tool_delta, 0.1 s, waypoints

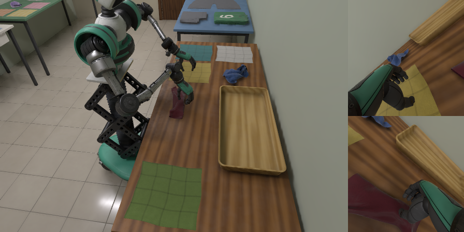R 27 841 1106, -25 97 5, 96 25 -15, 30, tips 15 24 124, 21 69 125, 4 70 126, -13 70 122, -28 72 109. L 67 823 1415, 17 99 -2, -97 17 16, 49, tips 15 -15 124, 21 -79 125, 4 -79 125, -13 -80 122, -27 -81 110. Base. Camera 1680, -2 66 75, 100 3 0

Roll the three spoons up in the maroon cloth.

R501507510514500500501t499501500i500500500m500500500r500500500l500500500 L500500499500500500499t500500500i500501500m500500500r500500500l500500500 B501500500
